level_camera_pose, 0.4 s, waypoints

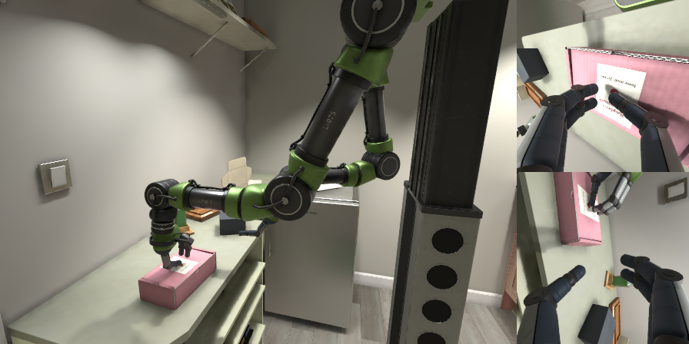R -67 388 911, -92 39 0, -39 -91 16, 50, tips 0 -34 145, 12 33 146, -12 33 147. L -238 453 804, 16 82 54, -35 56 -75, 14, tips 0 17 145, 12 -15 146, -12 -15 147. Base. Camera 540, 0 23 97, 100 0 0
R483597478408539500461409516050t500500500i500500500m500500500 L440613451516582554465556425014t500500500i500500500m500500500 B500500500

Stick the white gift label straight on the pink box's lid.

R483597478408540500460409516050 L441616452517582555465557426034t500519505i500499500
